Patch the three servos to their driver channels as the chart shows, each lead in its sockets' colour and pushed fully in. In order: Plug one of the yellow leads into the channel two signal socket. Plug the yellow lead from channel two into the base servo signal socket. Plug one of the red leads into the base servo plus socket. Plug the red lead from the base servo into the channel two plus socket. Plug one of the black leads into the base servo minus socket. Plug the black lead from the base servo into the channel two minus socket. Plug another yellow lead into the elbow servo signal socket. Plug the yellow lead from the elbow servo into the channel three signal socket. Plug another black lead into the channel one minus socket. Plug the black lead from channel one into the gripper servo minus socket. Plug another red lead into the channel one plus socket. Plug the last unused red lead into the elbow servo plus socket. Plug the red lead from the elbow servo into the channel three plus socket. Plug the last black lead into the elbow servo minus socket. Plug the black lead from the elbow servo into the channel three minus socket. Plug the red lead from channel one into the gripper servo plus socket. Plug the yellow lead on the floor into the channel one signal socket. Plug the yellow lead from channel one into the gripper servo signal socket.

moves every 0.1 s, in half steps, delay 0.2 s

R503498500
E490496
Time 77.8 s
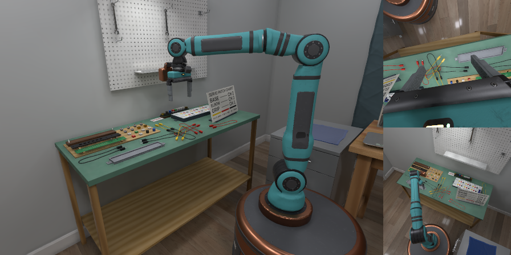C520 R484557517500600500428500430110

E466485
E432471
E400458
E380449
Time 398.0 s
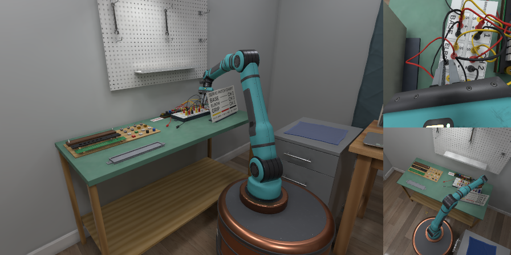C520 R519604671477584451409499541010

hold
hold
R499498498
hold
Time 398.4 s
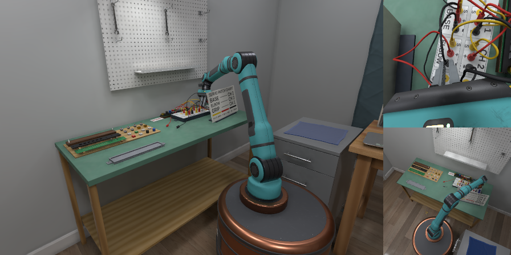C520 R518607672478583450409500541010

hold
hold
hold
R498498495
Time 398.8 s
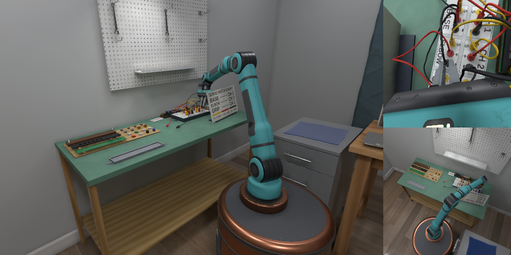C520 R518607672477583450409500541010

hold
hold
hold
hold
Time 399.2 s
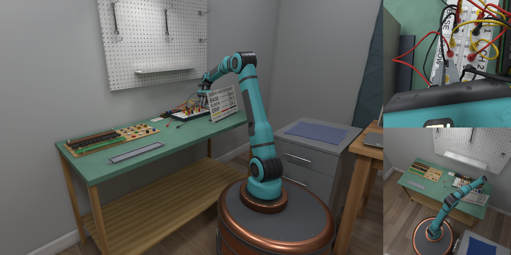C520 R517607672478583450409500541010

hold
hold
hold
R499498498500500500490
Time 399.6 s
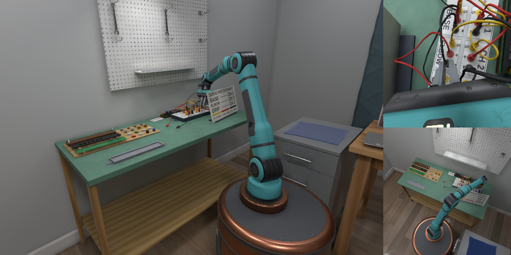C520 R517607672477583450409500541010

R498498496501500502500
R499502494503500503500
R499506494
R500510496
R500512496
R501514497
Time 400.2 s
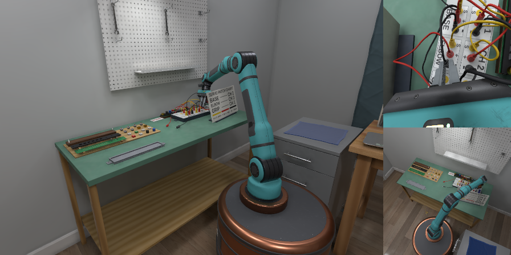C520 R517608672477584451409499541010

R500514496
R498516496
R498520496
R498520495
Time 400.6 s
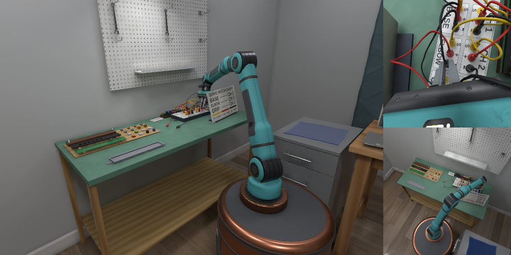C520 R517610672477584451409498541010

R498518494
R498520494
R498524495
R498524495
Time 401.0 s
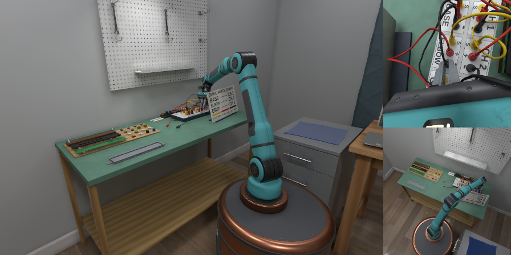C520 R517611672477584451409498541010

R498498496
hold
hold
hold
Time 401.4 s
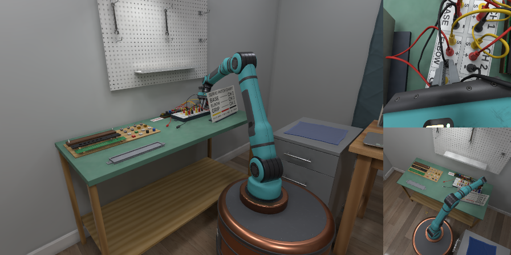C520 R517612672476583450409499541010

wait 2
R501496497
hold
R501496497500500500500
hold
R499496498500500500510
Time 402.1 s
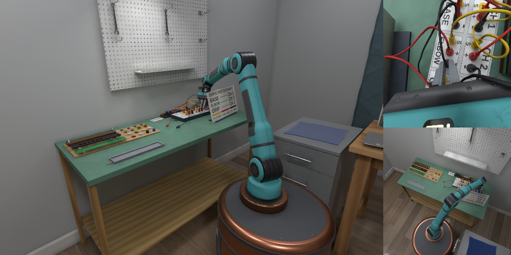C520 R517612672477584451409499541010

R499496498500500500509
hold
hold
hold
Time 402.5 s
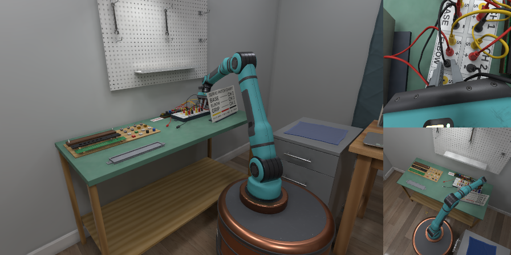C520 R517612672477584451409499541019

hold
R504490505
R507480512502500499500
R514470518
R518462516
R519452505
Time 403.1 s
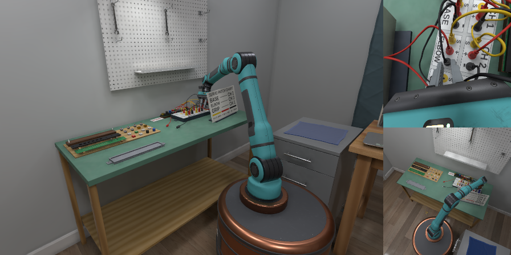C520 R518610674477584451409499541019

R522442490
R525430478
R525424472
R519442479
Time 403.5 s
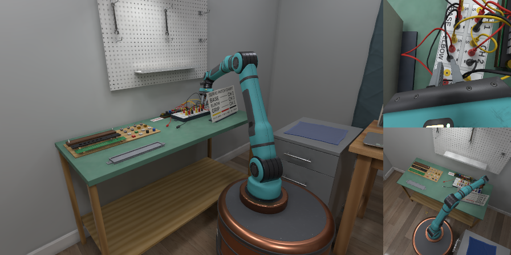C520 R522602674477584451409499541019

R511464486
hold
hold
hold
